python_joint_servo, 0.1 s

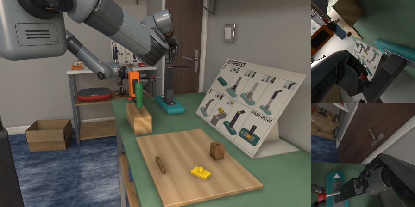R joints 52 20 -39 80 30 -74 30, 699 -23 242, 0 0 -100, 95 31 0, 0, tips 17 40 123, 24 52 125, 6 49 124, -13 41 61. L joints 59 51 -100 92 59 32 -94, 623 21 155, 85 -53 2, 50 82 26, 11, tips 17 -33 123, 25 -59 125, 6 -62 124, -14 -43 56. Torso joints 769. Camera -183 -768 400, 69 65 -32, 69 -73 -1
right.servo_j([0.899, 0.348, -0.679, 1.398, 0.523, -1.289, 0.531])
right.gripper.move(0.000)
right.move_thumb(0.017, 0.040, 0.123)
right.move_index(0.024, 0.052, 0.125)
right.move_middle(0.006, 0.049, 0.124)
right.move_ring(-0.013, 0.041, 0.061)
left.servo_j([1.038, 0.899, -1.746, 1.602, 1.026, 0.565, -1.637])
left.gripper.move(0.011)
left.move_thumb(0.017, -0.033, 0.123)
left.move_index(0.025, -0.059, 0.125)
left.move_middle(0.006, -0.062, 0.124)
left.move_ring(-0.014, -0.043, 0.056)
torso.move(0.769)

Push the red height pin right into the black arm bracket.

right.servo_j([0.894, 0.349, -0.680, 1.394, 0.521, -1.281, 0.529])
right.move_thumb(0.018, 0.043, 0.123)
right.move_index(0.024, 0.050, 0.124)
right.move_ring(-0.013, 0.042, 0.061)
left.servo_j([1.036, 0.881, -1.749, 1.575, 1.021, 0.581, -1.632])
left.gripper.move(0.000)
left.move_thumb(0.023, -0.068, 0.105)
left.move_index(0.023, -0.039, 0.115)
left.move_middle(0.006, -0.042, 0.114)
left.move_ring(-0.013, -0.043, 0.056)
